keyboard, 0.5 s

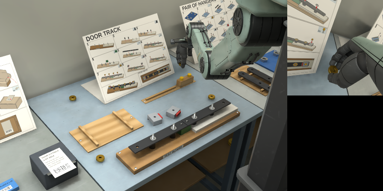R 221 909 1589, 1 100 1, -8 -1 100, 19, tips 19 36 148, 31 74 150, 8 75 149, -13 48 73. Base. Camera 1812, 2 57 82, 100 -4 0

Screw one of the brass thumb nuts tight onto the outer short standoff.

> d8 r42 s74 q20 x14 ring 0 1 -3
